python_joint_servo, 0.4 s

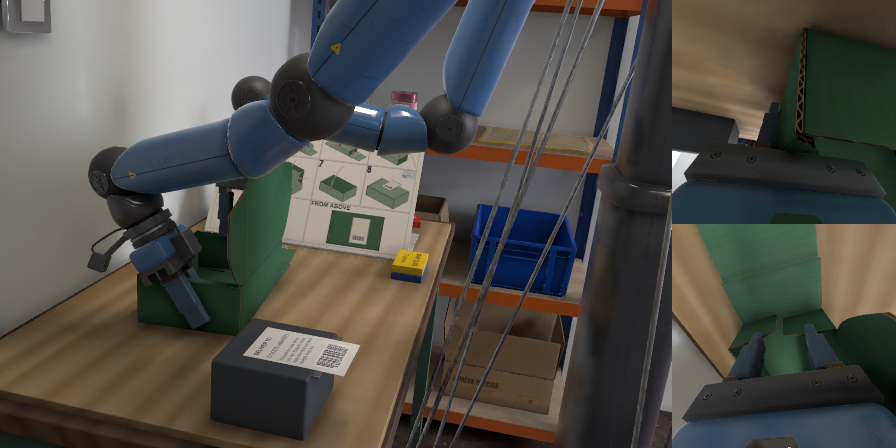R joints -11 8 91 6 -98 -80, 479 -116 92, 1 11 -99, -100 -3 -1, 57. L joints -11 31 40 8 -104 -164, 452 108 37, -55 -3 -84, 8 -100 -2, 17. Torso joints 786. Base. Camera 86 901 437, 21 -93 -28, -97 -24 7
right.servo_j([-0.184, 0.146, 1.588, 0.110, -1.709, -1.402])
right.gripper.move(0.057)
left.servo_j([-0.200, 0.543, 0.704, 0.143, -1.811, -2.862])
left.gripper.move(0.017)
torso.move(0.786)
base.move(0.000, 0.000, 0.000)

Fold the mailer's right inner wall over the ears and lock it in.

right.servo_j([-0.185, 0.139, 1.573, 0.108, -1.697, -1.402])
right.gripper.move(0.059)
left.servo_j([-0.203, 0.564, 0.668, 0.141, -1.845, -2.853])
left.gripper.move(0.007)
torso.move(0.785)
